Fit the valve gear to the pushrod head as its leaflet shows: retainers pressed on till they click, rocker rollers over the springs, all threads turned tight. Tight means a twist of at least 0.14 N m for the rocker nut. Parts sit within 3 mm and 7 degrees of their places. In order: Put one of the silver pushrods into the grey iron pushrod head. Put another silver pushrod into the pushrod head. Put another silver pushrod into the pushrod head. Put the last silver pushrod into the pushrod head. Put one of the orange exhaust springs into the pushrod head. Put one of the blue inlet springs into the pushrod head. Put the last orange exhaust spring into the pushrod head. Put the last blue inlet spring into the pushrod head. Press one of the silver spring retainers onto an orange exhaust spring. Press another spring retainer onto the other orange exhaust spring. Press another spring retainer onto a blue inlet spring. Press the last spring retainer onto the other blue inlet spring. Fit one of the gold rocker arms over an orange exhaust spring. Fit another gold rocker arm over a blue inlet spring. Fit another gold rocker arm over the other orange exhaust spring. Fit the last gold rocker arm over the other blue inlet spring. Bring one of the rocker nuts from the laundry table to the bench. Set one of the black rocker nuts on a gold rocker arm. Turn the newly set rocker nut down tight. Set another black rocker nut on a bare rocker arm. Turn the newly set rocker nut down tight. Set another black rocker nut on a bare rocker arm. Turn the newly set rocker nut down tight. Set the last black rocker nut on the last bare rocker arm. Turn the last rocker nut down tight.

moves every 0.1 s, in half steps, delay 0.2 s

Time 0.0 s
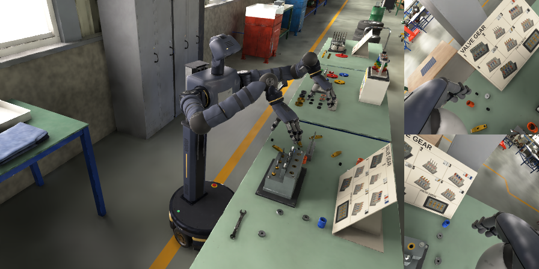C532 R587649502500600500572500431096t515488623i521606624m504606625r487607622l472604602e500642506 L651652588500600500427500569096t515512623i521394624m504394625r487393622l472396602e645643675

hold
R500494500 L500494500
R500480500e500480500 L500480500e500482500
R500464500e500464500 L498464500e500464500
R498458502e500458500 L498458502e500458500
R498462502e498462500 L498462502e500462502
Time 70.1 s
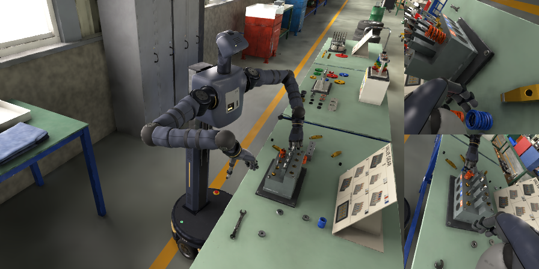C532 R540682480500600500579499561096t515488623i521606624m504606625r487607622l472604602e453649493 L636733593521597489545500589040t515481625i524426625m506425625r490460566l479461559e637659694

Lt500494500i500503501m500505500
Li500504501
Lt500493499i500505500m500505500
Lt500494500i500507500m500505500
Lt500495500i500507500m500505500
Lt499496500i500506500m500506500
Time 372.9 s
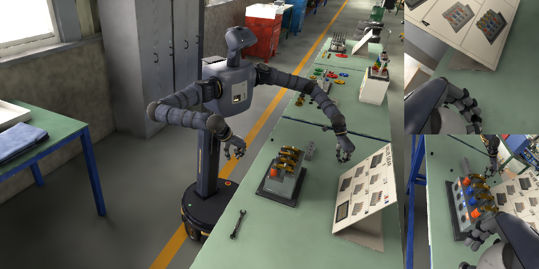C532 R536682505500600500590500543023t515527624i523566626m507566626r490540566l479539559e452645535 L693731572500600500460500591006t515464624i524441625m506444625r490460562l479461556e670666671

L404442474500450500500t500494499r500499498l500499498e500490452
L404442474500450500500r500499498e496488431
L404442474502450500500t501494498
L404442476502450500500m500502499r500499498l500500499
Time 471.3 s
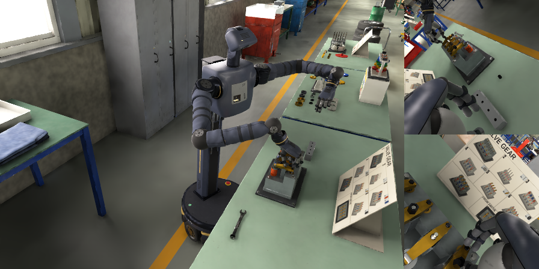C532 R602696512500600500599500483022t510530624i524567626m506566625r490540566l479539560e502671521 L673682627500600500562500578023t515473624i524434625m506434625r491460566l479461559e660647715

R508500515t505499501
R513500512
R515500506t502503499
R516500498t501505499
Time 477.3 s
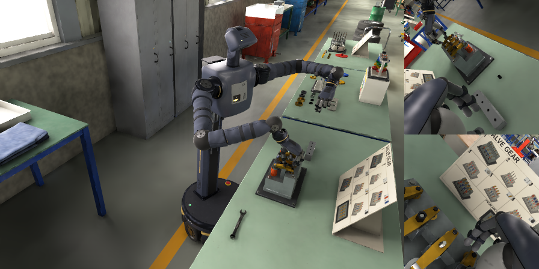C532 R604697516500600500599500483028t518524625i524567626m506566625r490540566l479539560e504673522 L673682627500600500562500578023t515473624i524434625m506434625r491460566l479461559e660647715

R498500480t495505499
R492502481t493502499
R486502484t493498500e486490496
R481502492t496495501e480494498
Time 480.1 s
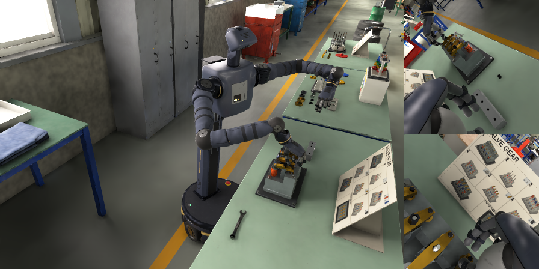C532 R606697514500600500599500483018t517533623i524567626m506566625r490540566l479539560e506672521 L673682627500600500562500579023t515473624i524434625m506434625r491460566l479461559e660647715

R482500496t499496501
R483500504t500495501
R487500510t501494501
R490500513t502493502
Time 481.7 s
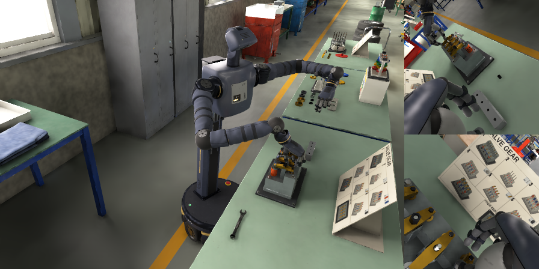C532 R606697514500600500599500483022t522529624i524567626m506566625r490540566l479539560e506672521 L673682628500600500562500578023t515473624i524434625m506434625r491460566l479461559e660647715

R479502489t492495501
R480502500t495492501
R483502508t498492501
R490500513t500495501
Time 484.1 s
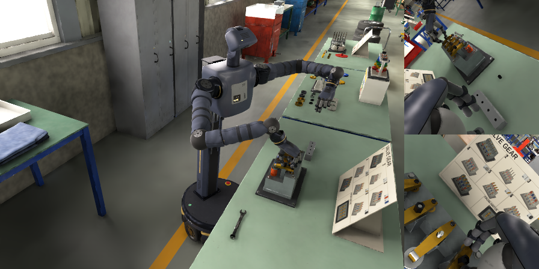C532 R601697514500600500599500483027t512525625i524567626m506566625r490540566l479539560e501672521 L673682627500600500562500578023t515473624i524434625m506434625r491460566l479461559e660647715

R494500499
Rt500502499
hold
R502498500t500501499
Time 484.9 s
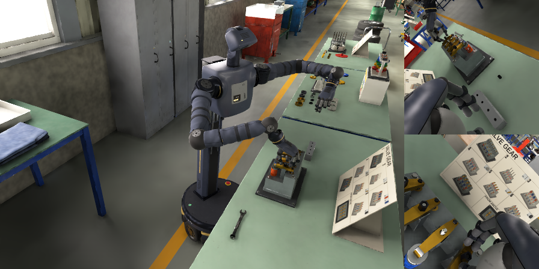C532 R600697515500600500599500483024t515527624i524567626m506566625r490540566l479539560e499672521 L673682627500600500562500578023t515473624i524434625m506434625r491460566l479461559e660647715

R513500510
R517500506t501506500
R518500500
R517500494t500510499
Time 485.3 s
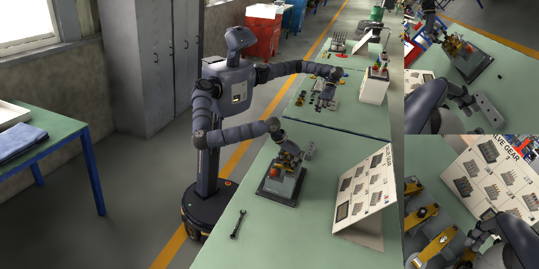C532 R603697516500600500599500483030t515521625i524567626m506566625r490540566l479539560e502672521 L673682627500600500562500578023t515473624i524434625m506434625r491460566l479461559e660647715

R512500485t498511498
R506500481t496510498
R499500478
R490500481t494501500
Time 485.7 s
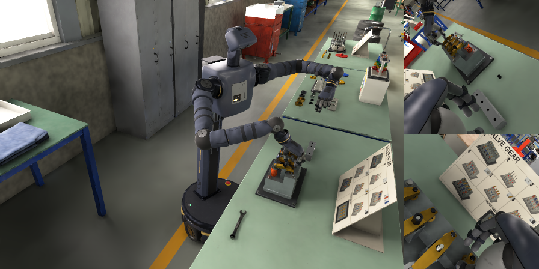C532 R606697515500600500599500483021t520530624i524567626m506566625r490540566l479539560e505672521 L673682628500600500562500579023t515473624i524434625m506434625r491460566l479461559e660647715

R485500488t497498500
R482500496t498496500
R483500504t500495501
R487500508t501494501
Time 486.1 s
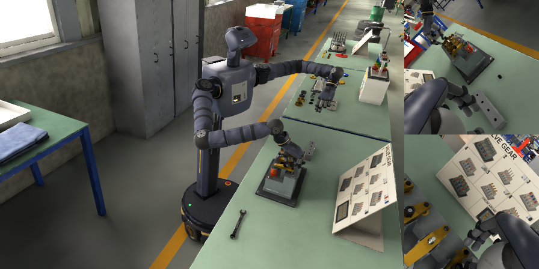C532 R604697512500600500599500483018t513533623i524567626m506566625r490540566l479539560e504672521 L673682627500600500562500578023t515473624i524434625m506434625r491460566l479461559e660647715

R490502513t503493502
R494502517t504493502
R500500520t506494501
R508498519t507497501
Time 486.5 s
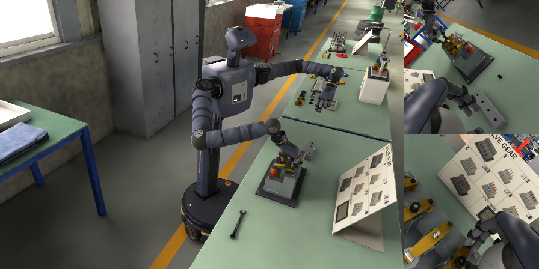C532 R601697513500600500599500483022t510529624i524567626m506566625r490540566l479539560e501672521 L673682627500600500562500578023t515473624i524434625m506434625r491460566l479461559e660647715

R514498514t506501500
R517500506
R516502498t501504499
R513500492t500504499
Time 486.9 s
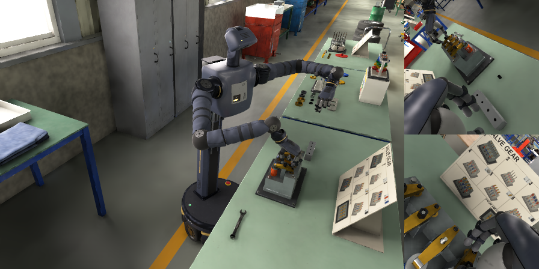C532 R603697516500600500599500483029t517523625i524567626m506566625r490540566l479539560e502672521 L673682627500600500562500578023t515473624i524434625m506434625r491460566l479461559e660647715

R510500485t498505499
R504500482t495505499
R496500481t493503500
R490502481t492500500
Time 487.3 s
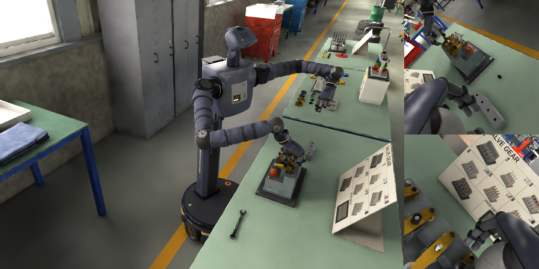C532 R606697515500600500599500483024t521528624i524567626m506566625r490540566l479539560e506672521 L673682628500600500562500578023t515473624i524434625m506434625r491460566l479461559e660647715

R484502482t490498500
R481502490t493495501
R480502500t495492502
R483500508t498493502
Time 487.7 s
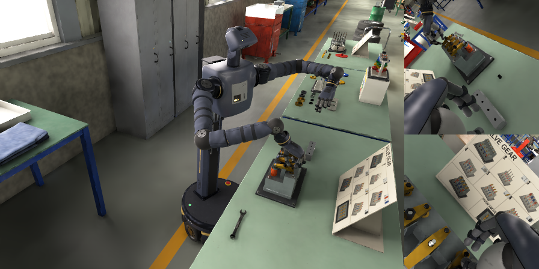C532 R604697512500600500599500483017t514534623i524567626m506566625r490540566l479539560e505672521 L673682627500600500562500578023t515473624i524434625m506434625r491460566l479461559e660647715

R488500515t501494501
R492500515t503497500
R487500510t504498500
R481498506t504501500
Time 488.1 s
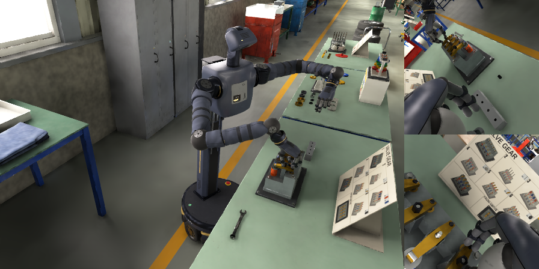C532 R601697514500600500599500483026t510525625i524567626m506566625r490540566l479539560e501672521 L673682627500600500562500578023t515473624i524434625m506434625r491460566l479461559e660647715

R486498502t503502500
Rt501503500
hold
R500500500
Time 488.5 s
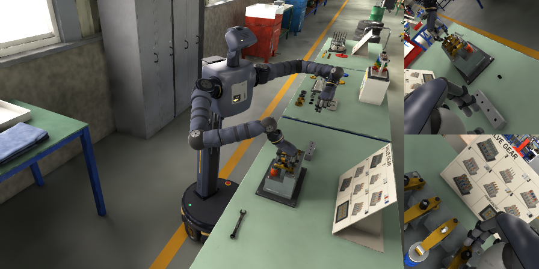C532 R598697515500600500599500483026t515525625i524567626m506566625r490540566l479539560e498672522 L673682627500600500562500578023t515473624i524434625m506434625r491460566l479461559e660647715

Rt500503500i500497500m500498500
Rt501506498i500496499m500498499l500500499
R500500502t500502500i500498500m500498500l500501500
hold
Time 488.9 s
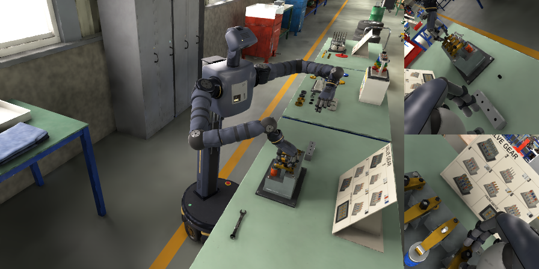C532 R598697515500600500599500483022t515528625i524565626m506565625r490540566l479539560e498672522 L673682627500600500562500578023t515473624i524434625m506434625r491460566l479461559e660647715

R500500500500494500500
R500500500500464500500
R500500500500432500500
R500500498500418500500l500499500
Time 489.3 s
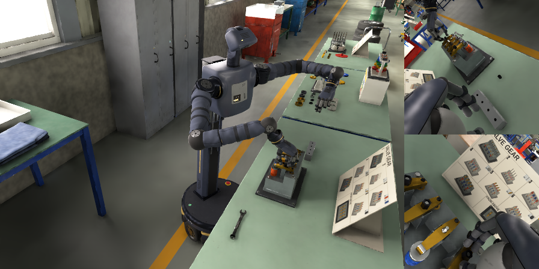C532 R598697515500600500599500489020t515529625i524564626m506564625r490540566l479540560e498672522 L673682627500600500562500578023t515473624i524434625m506434625r491460566l479461559e660647715

R498500496500414500500
R500498498500414500500
R502498500500414500500
R500500500500414500500
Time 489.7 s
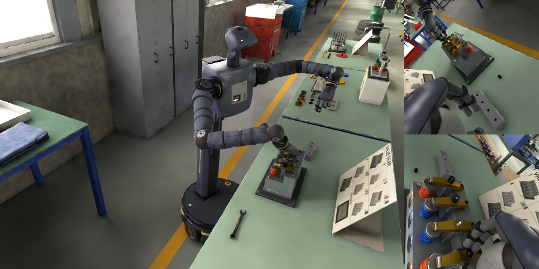C532 R598697515500600500583500556020t515529625i524564626m506564625r490540566l478539560e508671521 L673682627500600500562500578023t515473624i524434625m506434625r491460566l479461559e660647715

R500500498500420500500
R500500498500450500500
R500500500
hold
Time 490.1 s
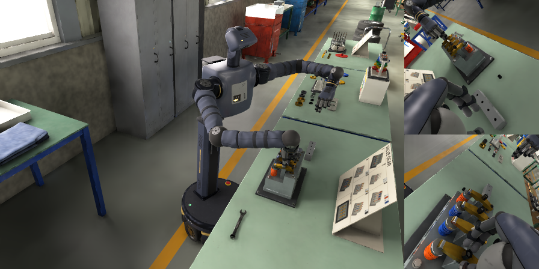C532 R598697515500600501544499590020t515529625i524564626m506564625r490540566l478539560e521668522 L673682627500600500562500578023t515473624i524434625m506434625r491460566l479461559e660647715

hold
hold
Rt500505500i500495500m500496500
Rt500506500i500494500
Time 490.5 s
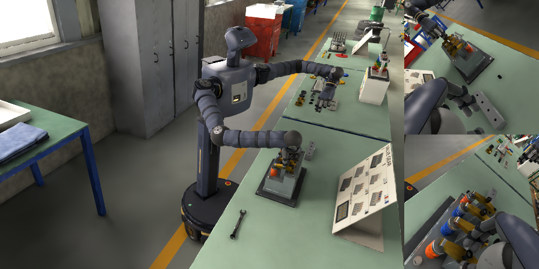C532 R598697515500600500541500591020t515529625i524564626m506564625r490540566l478539560e523667523 L673682627500600500562500578023t515473624i524434625m506434625r491460566l479461559e660647715

Rt500506500i500494500m500495500
Rt500506499i500494499m500495500
Rt500506499i500494499m500495500
Rt500502500i500499500m500499500
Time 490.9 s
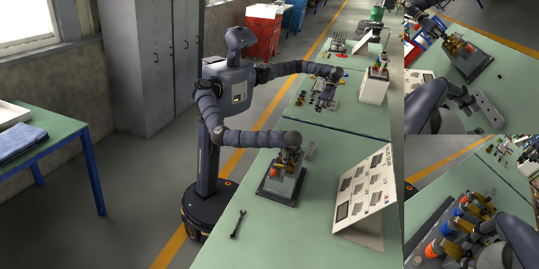C532 R598697515500600500541500591009t515535625i524558626m506560625r490540566l478539560e523667523 L673682627500600500562500578023t515473624i524434625m506434625r491460566l479461559e660647715

Rt501508498i499497499m500497498r500500499l501501499
Rt501514495i498495498m500495497r500500497l501500497
R500500500500506500500t501513495
R500500500498538500500t501513496i499493498m500493497r500500497l501500497e459506491
R500500502498574500500t501512496r500500497l501501497
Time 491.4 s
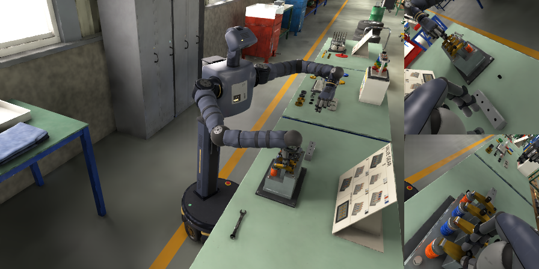C532 R598697515500600500542500591006t515537625i523557625m506559625r490540564l479539558e523667523 L673682627500600500562500578023t515473624i524434625m506434625r491460566l479461559e660647715

R498500502500588500500t501513496
R498500502500590498500t502512496i499496498r500500497l500500498
R500500502500592498500t504513496i499496498m499492497r500501497l500500498
R502500502500592500500t506514495i498495498m499491496l500500498
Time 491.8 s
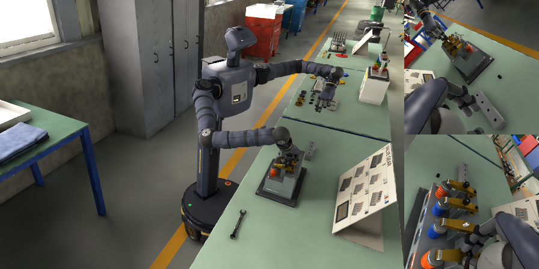C532 R598697515499600499583501556004t513538624i524554625m506559625r490540561l479540555e510670521 L673682627500600500562500578023t515473624i524434625m506434625r491460566l479461559e660647715

R502498502502592500500r500501497l500501498
R502498500502592498500t508514495r500501498
R502500500500592498500l500501499
R502498498500592500500t510516494m500489495r500501499l500501499
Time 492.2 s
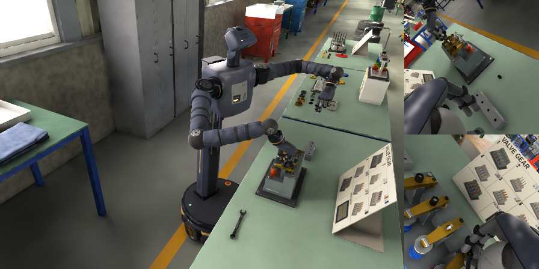C532 R598697515499600500599501489002t510539624i524553624m506559625r490541558l479540552e499671521 L673682627500600500562500578023t515473624i524434625m506434625r491460566l479461559e660647715

R504498498500594500500t511516495r500501499
R502500496500594502500t505515495i500499500m500486494l500501499
R501500494500594502500t503515495i500501500m499487494r499501499e572498505
R497502496500594502500t497508497i499497499m499486494
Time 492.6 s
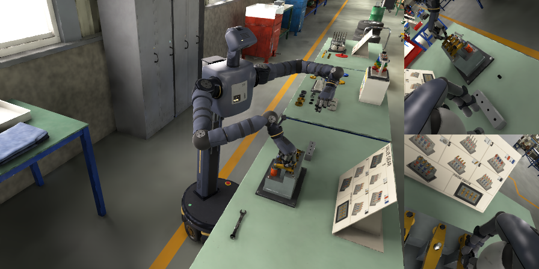C532 R599697516501600500569500428001t518540624i523551624m507561626r490542556l478541551e503673521 L673682628500600500562500579023t515473624i524434625m506434625r491460566l479461559e660647715

R496500498500592502500t495508497i499496498m498487493e578482507
R498502502502590502500t494506497i500497499m500494497e571440498
R498502502502588502500t495508497m499493497e563392494
R496500502500584502500t496511496i499495498m500492497e557376499
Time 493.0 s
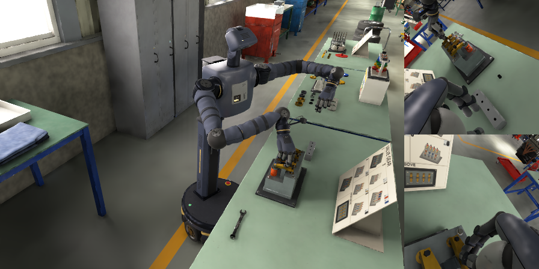C532 R600697515501600500506500400000t521542623i523553624m506559625r489543556l478542551e519671523 L673682627500600500562500579023t515473624i524434625m506434625r491460566l479461559e660647715

R494498501500556502500t497512495m499490496e538420505
hold
R494500501502504500500
hold
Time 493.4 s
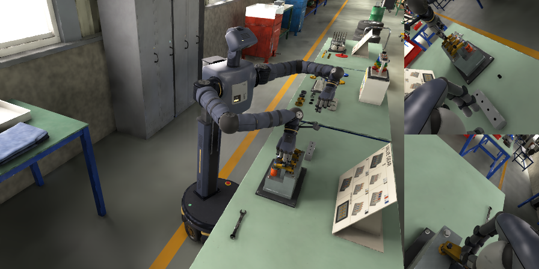C532 R600697515500600499457499410000t520542623i523550624m506560626r489543556l478542551e531651523 L673682627500600500562500578023t515473624i524434625m506434625r491460566l479461559e660647715

hold
Rt497511496i500499500m500492497
R496500503t499504499i500499500m500497499
Rt500499500i500501500m500501500e498484498
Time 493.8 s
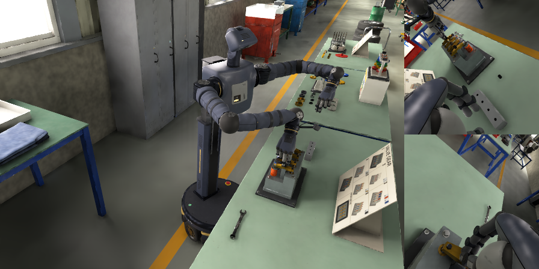C532 R600697515501600499457499410000t520542623i523550623m506560626r489543556l478542551e531650523 L673682627500600500562500578023t515473624i524434625m506434625r491460566l479461559e660647715

Rt500498500i500502500m500502500 Le500498500
Rt499497500i500503500m500503500
Rt499496500i500504500m500504500
Rt496492500i501509500m500504499r500499502l500499501
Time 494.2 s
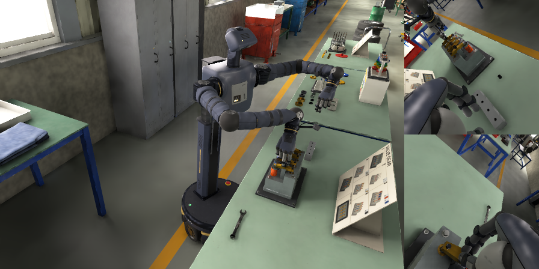C532 R599697515500600499456499410002t521539624i523552624m506562626r489543556l478542551e531648523 L673682627500600500562500578023t515473624i524434625m506434625r491460566l479461559e660648715

Rt494491500i501512501m500501499r500498506l501498505
Rt495494500i500512501r500499505l501498504
R500500502502498500500t497497501i500505502r500499503l501498506
Ri500500501m500499500r501498503
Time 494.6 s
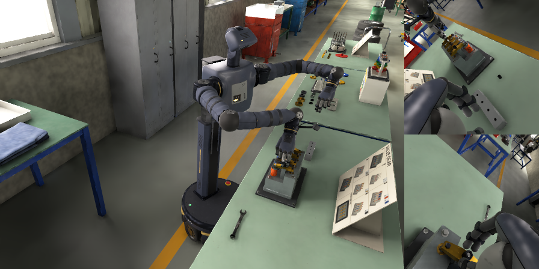C532 R599697515500600499457499410017t517531624i524562624m506565625r490541559l478540554e531648523 L673682627500600500562500578023t515473624i524434625m506434625r491460566l479461559e660647715

Rr501498503l501499504
R500500500500496500500e498492498
R498500500500464500500r500500502e471474490
R496500500500428500500
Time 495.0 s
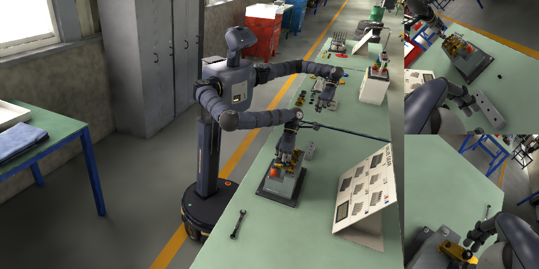C532 R599697515500600500458500409020t515529625i524564626m506564625r491539564l479539559e531647522 L673682627500600500562500578023t515473624i524434625m506434625r491460566l479461559e660647715

R496500500500412500500
R496500500502408500500r500501501e416494482
R498498500502408500500
R498500502500408498500
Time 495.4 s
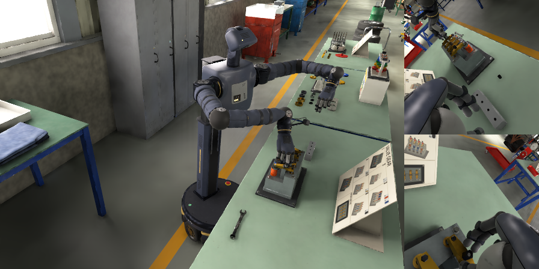C532 R599697515500600500510500401020t515529625i524564626m506564625r490539565l479539559e520644519 L673682627500600500562500578023t515473624i524434625m506434625r491460566l479461559e660647715

R498500502500408498500e418504496
R498500500500408498500
R500498498500412498500
R500498498502418498500
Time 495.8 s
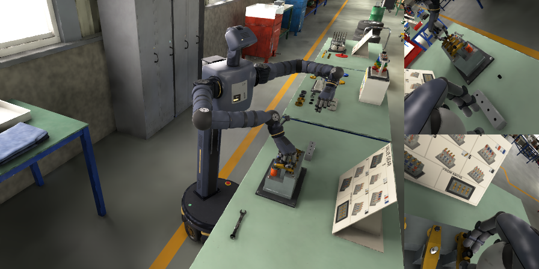C532 R598697516499600500572501431020t515529625i524564626m506564625r491540566l479539559e503644517 L673682627500600500562500578023t515473624i524434625m506434625r491460566l479461559e660647715

R500500498502420500500
R500500496500422500500
R500498498500434498500
R500498500502462498500e506506499
